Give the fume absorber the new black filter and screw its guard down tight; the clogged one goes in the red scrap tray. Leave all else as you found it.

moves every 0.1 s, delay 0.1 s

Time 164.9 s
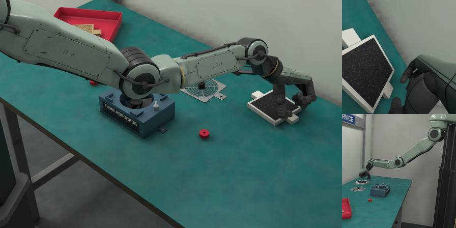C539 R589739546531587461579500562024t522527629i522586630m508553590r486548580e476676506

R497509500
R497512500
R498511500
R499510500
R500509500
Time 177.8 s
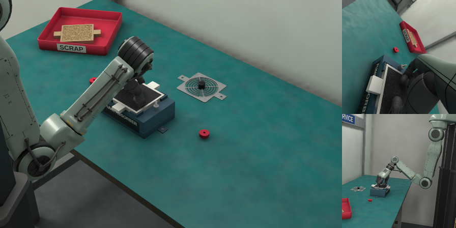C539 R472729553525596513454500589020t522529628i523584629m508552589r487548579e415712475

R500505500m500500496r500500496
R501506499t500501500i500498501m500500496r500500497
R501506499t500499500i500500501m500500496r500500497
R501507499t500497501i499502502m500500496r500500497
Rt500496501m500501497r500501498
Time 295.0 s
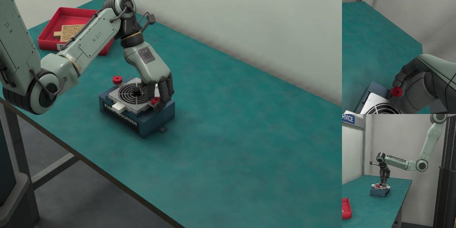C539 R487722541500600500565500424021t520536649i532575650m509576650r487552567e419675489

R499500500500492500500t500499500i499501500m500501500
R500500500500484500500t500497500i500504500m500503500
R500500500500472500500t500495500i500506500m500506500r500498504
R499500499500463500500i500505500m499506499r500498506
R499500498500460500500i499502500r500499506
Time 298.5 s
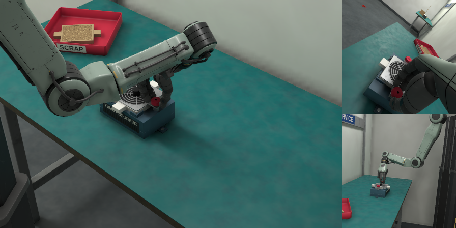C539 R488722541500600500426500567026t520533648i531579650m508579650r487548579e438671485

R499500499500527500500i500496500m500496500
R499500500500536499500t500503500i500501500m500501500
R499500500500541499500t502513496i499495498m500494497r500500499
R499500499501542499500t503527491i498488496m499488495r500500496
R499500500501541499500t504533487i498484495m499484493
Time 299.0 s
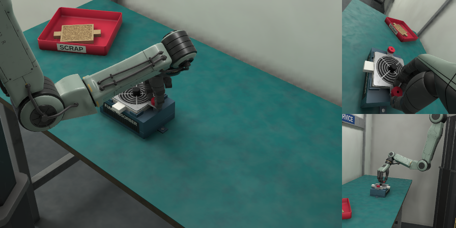C539 R488722541500600499478501598020t519537648i531576649m508576649r487548579e425676477

R499500500500539499500t504532487i498483494m499484493r500500496
R499500501500536499500t504532487m500484493r500500497
R499500501501534499500t504530488i497484495m500484494r500500497
R499500501501531499500t504529489i497486495m499485494r500501497
R499500501500529499500t503527490i497487496m499486495r500501497
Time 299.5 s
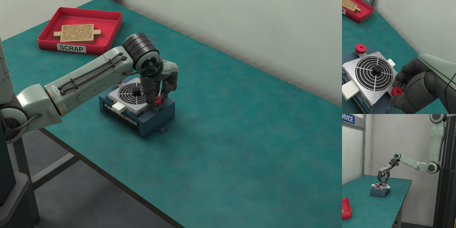C539 R487722541500600500546500589017t519539648i531575649m508575649r487548573e406678468

R499500501500528500500t503524491i498488496m499488495r500501497
R500500500500527500500t502521493i499489497m500490496r500501497
R500500500500526499500t502519494i499490497
R500500501499526499500t502518494m500491496r500501498
R500500501499527500500t502517495i498491498m500491497r500502498
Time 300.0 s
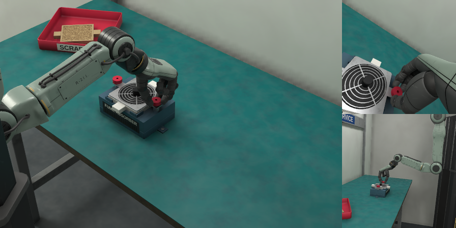C539 R487722541500600500584500554018t520538648i531575650m508575649r487550569e401678463

R500500501500528500500
R500500500500529500500i498491497
R500500500500530500500m500492497
R500500501500532500500t502516495i499492497
R500500501500535501500m500493497
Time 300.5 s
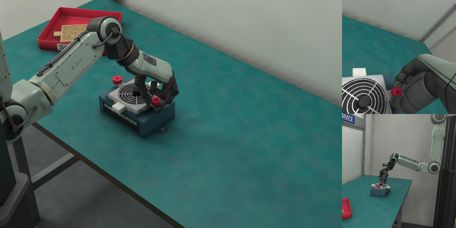C539 R487722541500600500600500502018t520538648i531575650m508575650r487552567e405678467

R500501501500539501500
R500500501499541500500t501517495m499492497
R500500501499541500500t501518494i498491497m499491496
R500500501500538501500t502519494
R500500500500524501500
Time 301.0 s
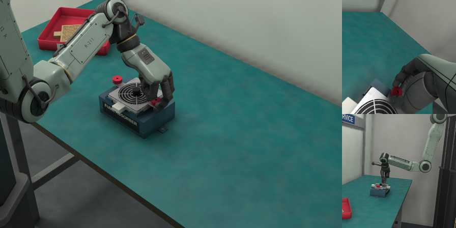C539 R487722541501600500575499433018t520538648i531575650m508575650r487552567e416676483

Rt502520493i498490497m500490496
R500500500500501501500t502518495i498491498m500492497
R500500500t501515496i498493498m500493498
Rt501511497i499494498m500495498
Rt500504499i500498499m500498499
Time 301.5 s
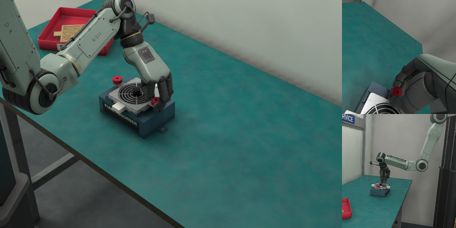C539 R487722541501600500564500424018t520538648i531575650m508575650r487552567e419675489

Rt500500499i501500500m500500499
R500500500500499500500t500499500
R500500500500497500500i500501500m500501500
R500500500500492500500t500499500m500501500
R499500500500485500500t500498500i499503500m500503500
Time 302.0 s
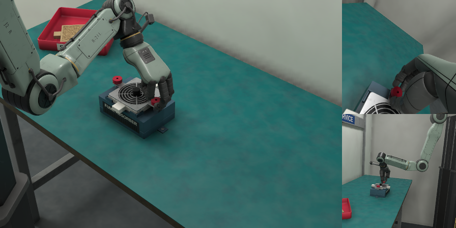C539 R487722541500600500566500425022t520535648i532576650m508576649r487552567e419675489

R499500500500474500500t500496500i500504500m500505500
R500500499500464500500t500497500
R500500498500460500500m500502500r500500501
R499500499501460500500t500499500i500501500r500498505
R499500500501463500500r500498506
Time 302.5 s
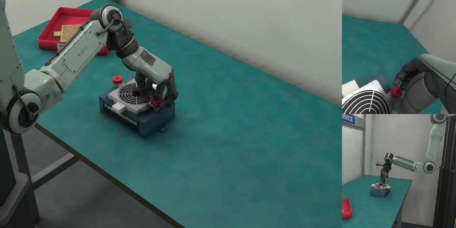C539 R487722541499600499597500476030t520532648i531581650m508581649r487552567e411678476

R500500499501466499500r500499506
R501500499501467499500t500499500r500499507
R500500499501470500500r500499506
R500500499501472500500r500498505
R501499500501473499500
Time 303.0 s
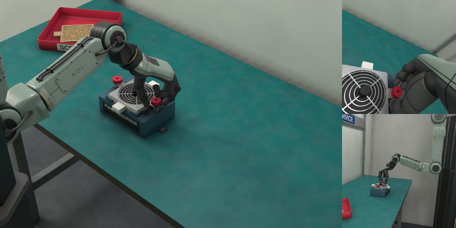C539 R487722541499600499593501537031t519531648i531581650m508581649r487549578e403678464

R500500500500473500500
R500500499500474500500
R501500499500473500500
R500500500500472500500
R500500500500472500500
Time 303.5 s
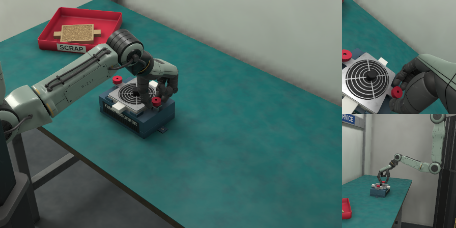C539 R487722541500600499562500578031t519531648i531581650m508581649r487548579e402678465

R501500500500471500500
R501501499500468501500
R501500500500466501500
R501500500500463500500
R501500500499460500500
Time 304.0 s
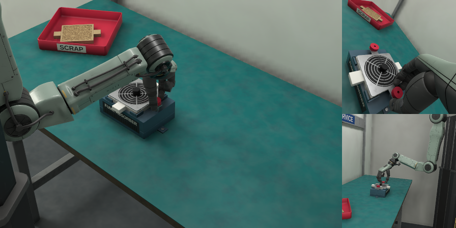C539 R487722541500600500507500600031t519531648i531581650m508581649r487548579e412678471

R501500500499458501500
R501500500499458501500
R501500500499459501500
R500500501499462501500
R500499500499476501500
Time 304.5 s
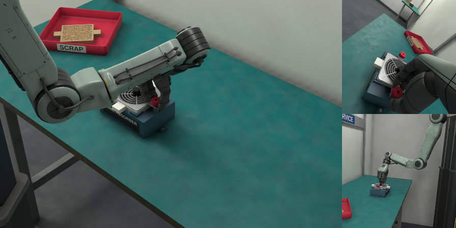C539 R488722541500600501435500576031t519531648i531581650m508581649r487548579e433674481

R499499500499491500500
hold
hold
R501500500500502500500t500501500i500498500m500499500
R501501500500503500500t500504500i500495500m500496500
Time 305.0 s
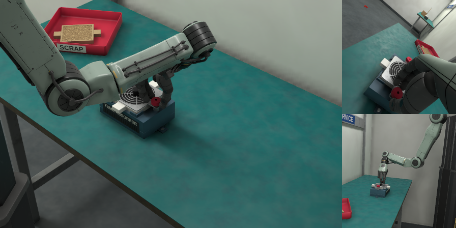C539 R487722541500600500424500565031t519531648i531581650m508581649r487548579e438671485

R500501500500507501500
R499500500500514501500t500504500i500495500m500496500
R499500499500525500500t500504500i500496500m500496500
R499500499500536499500i499500500m500496500
R499500500500541499500t501505499i499497499m500498499
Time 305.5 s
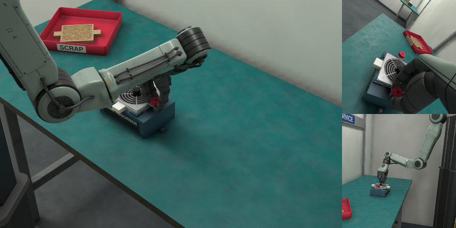C539 R488722541499600500442500581022t519535648i531575650m508577650r487548579e433673481

R499500500500541500500t502518494i498490496m500492496r500501497
R500500500500541500500t504530488i498484494m499486493r500500496
R499500500500540499500t504530489i498484495
R499499500500537498500t504531488i497484495m499485494r500500497
R499499500500534499500i497483494r500500497
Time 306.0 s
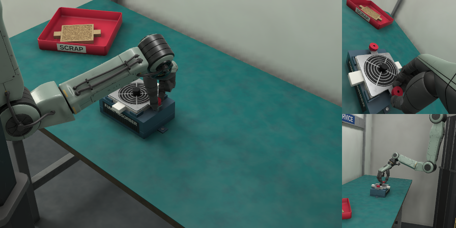C539 R487722541499600499522501598017t519538648i531574649m508575649r487548576e413678471

R500499500500531499500t504528489i497484494m500486494r500500497
R500499500500529499500t503525491i498485495m500487495r500501497
R500499500500527499500t503523492i497487496m500489496r500501497
R499499500500527499500t502521493i497488496m499490496r500501497
R499499500500527499500t502519494i497489497r500501497
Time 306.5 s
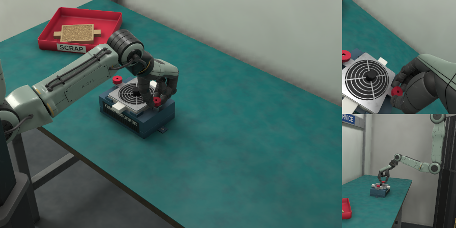C539 R487722541499600500567501574017t519538648i532574650m508575649r487549571e402678465

R500500500500527500500t502517494m500491496
R500499500500527500500t502517495i499489497r500501498
R500499500500528500500t502516495m500492497r500502499
R500500500500528500500t502517495
R500500500500529500500i498491497
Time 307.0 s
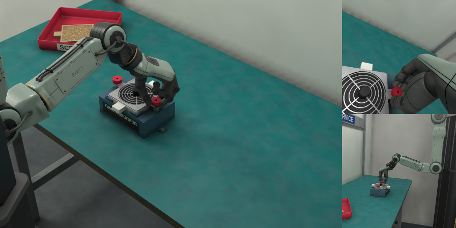C539 R487722541500600500597500525018t520537648i532574650m508575649r487551568e403678464

R500500500499532500500
R500500500499535501500
R500500500500539501500
R500500500500541500500
R500500500499541500500
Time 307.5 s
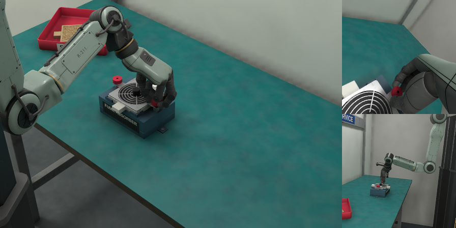C539 R487722541500600501592500460018t520537648i531574650m508575649r487552568e411678475

R500500500499539501500
R500499500499526501500
hold
Rt501515495m500493497r500500499
Rt501511497i498493498m500495498
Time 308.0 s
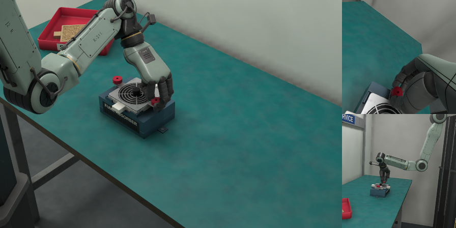C539 R487722541500600499564499423018t520537648i531574650m508575649r487552568e419675489

Rt500509497i499494498m500496498
Rt500504499i500498499m500498499r500500501
Rt500501500i501500500m499500500r500500501
R499500500501499500500t500499500i500501500m500501500
R499500500501498500500m500501500
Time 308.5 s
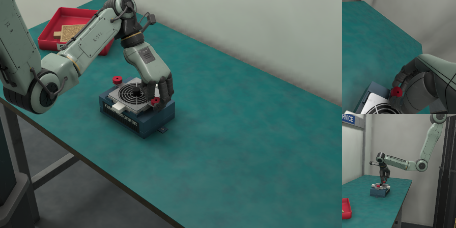C539 R487722541500600499564500423021t520536648i532575650m508576650r487552568e419675489

R500500500500493500500t500499500i499501500m500501500
R500500500500486500500t500498500i499502500m500503500
R499500500500474500500t500495500i499507500m500505500r500499503
R499500499500464500500t500496500i500506500r500497507
R499499499500460500500i500504500r500497508
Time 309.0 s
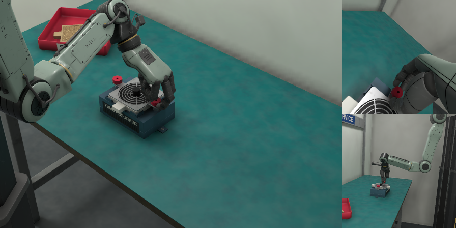C539 R487722541499600499584500446029t520532648i531580650m508580650r487551569e416676483

R500499499501460500500r500498507
R500500499501463499500r500499505
R500500499501465499500
R500500500501467500500i500499499r500500502
R500500500501470500500i500499499
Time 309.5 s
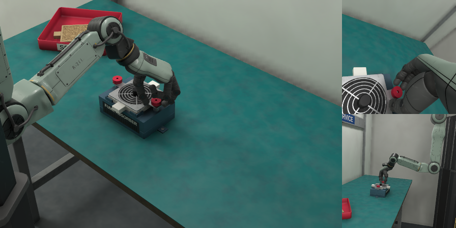C539 R487722541499600499599501514032t520531648i531582650m508582650r487548579e406678467

R500500499501472499500i500499500
R501499499501473499500
R501500499500473500500
R500500500500473500500
R500500500500474500500
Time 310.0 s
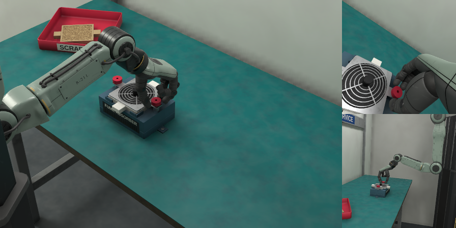C539 R487722541500600499578500563032t520531648i531581650m508582650r487548579e401678464

R500500500500473500500
R501500500500472500500
R501500499500470501500
R501501499500468501500
R501500500500466500500
